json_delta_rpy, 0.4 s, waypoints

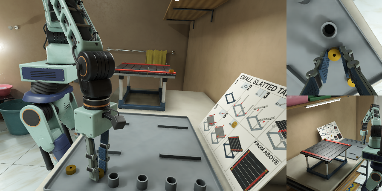R 352 -487 30, 0 0 -100, -40 -92 0, 26. Base. Camera 474 -890 362, -2 96 -28, 100 4 5

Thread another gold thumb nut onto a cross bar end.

{"arm": {"position": {"x": 8.4, "y": 41.7, "z": 51.5}, "rotation": {"roll": 0.0, "pitch": 0.1, "yaw": 10.0}, "grip": 0.12}, "base": {"forward": 0.0, "left": -0.2, "turn_left": 0.0}}
